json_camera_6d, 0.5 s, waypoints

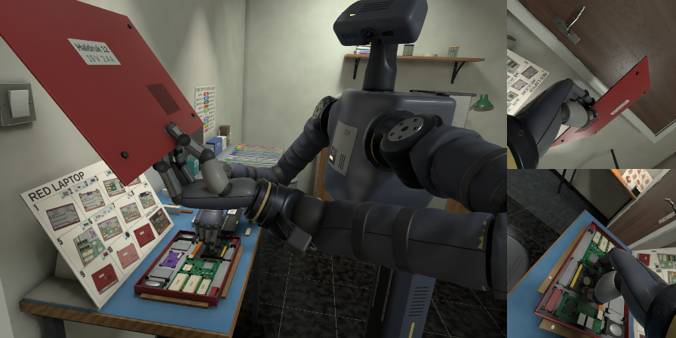R -114 227 917, -4 96 29, -16 28 -95, 18, tips 15 23 124, 15 70 125, 6 43 74, -10 40 66, -22 39 59. L -107 -43 398, -47 -87 -17, 88 -46 -8, 0, tips 15 -41 124, 21 -53 125, 4 -51 125, -12 -49 118, -28 -53 108. Base. Camera 522, 4 -96 -29
{"right": {"position": [-0.114, 0.227, 0.917], "rotation": [0.987, 0.086, -0.137, -0.156, 0.279, -0.947], "gripper": 0.018, "thumb": [0.015, 0.023, 0.124], "index": [0.015, 0.070, 0.125], "middle": [0.006, 0.043, 0.074], "ring": [-0.010, 0.040, 0.066], "little": [-0.022, 0.039, 0.059]}, "left": {"position": [-0.107, -0.043, 0.398], "rotation": [0.013, 0.190, -0.982, 0.885, -0.460, -0.078], "gripper": 0.000, "thumb": [0.015, -0.041, 0.124], "index": [0.021, -0.053, 0.125], "middle": [0.004, -0.051, 0.125], "ring": [-0.012, -0.049, 0.118], "little": [-0.028, -0.053, 0.108]}, "base": [0.000, 0.000, 0.000]}

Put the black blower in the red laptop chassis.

{"right": {"position": [-0.113, 0.187, 0.906], "rotation": [0.987, 0.082, -0.140, -0.157, 0.277, -0.948], "gripper": 0.018, "thumb": [0.015, 0.023, 0.124], "index": [0.015, 0.070, 0.125], "middle": [0.006, 0.043, 0.074], "ring": [-0.010, 0.040, 0.066], "little": [-0.021, 0.039, 0.060]}, "left": {"position": [-0.109, -0.044, 0.398], "rotation": [0.013, 0.189, -0.982, 0.885, -0.460, -0.077], "gripper": 0.000, "thumb": [0.016, -0.079, 0.101], "index": [0.019, -0.030, 0.112], "middle": [0.005, -0.041, 0.120], "ring": [-0.011, -0.046, 0.116], "little": [-0.027, -0.053, 0.108]}, "base": [0.000, 0.000, 0.000]}
